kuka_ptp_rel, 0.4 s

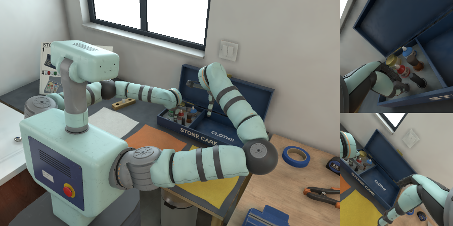R joints 94 90 -52 121 -124 102 -156, 460 -267 286, 0 0 -100, 100 0 0, 81, tips 13 -10 103, 18 89 104, 3 90 105. L joints 91 18 -72 74 82 -115 136, 588 -27 68, 5 1 -100, -90 -42 -5, 11, tips 12 -28 104, 17 -50 105, 4 -51 105. Torso joints 231. Base. Camera -350 -564 849, 70 43 -57, 54 -84 3

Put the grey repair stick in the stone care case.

R: PTP_REL {A1 0.02, A2 0.07, A3 0.04, A4 0.09, A5 0.04, A6 0.01, A7 0.03}
L: PTP_REL {A1 0.02, A2 0.05, A3 -0.02, A4 0.14, A5 0.06, A6 -0.09, A7 0.13}
L: GRIP(18.7)
L: SET_thumb({thumb_x 0.1, thumb_y 5.5, thumb_z 0.3})
L: SET_index({index_x 0.2, index_y -5.4, index_z 0.1})
L: SET_middle({middle_x -0.1, middle_y -5.0, middle_z 0.1})
